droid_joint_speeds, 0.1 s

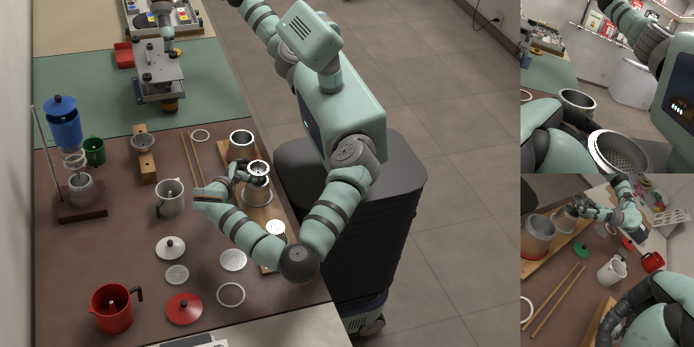R joints 104 97 -66 92 -74 108 87, 470 -332 257, 0 0 -100, 9 100 0, 0, tips 14 33 90, 16 42 91, 5 36 58. L joints 71 62 -59 113 -52 87 145, 315 86 122, -94 -8 -34, -8 100 -3, 27, tips 12 -14 104, 12 -70 105, 6 -38 53. Torso joints 148. Base. Camera 655 1101 1177, -23 -67 -70, -96 28 4

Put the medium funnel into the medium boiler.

[0.00, 0.00, 0.00, 0.00, 0.00, 0.00, 0.00, 1.00, 0.000, 0.000, 0.000, 0.000, 0.000, 0.000, 0.000, 0.000, 0.000, -0.10, -0.07, -0.06, -0.08, -0.03, 0.03, -0.13, 0.84, 0.000, 0.000, 0.000, 0.000, 0.000, 0.000, 0.000, 0.000, 0.000, 0.000, 0.000, 0.000, 0.00]
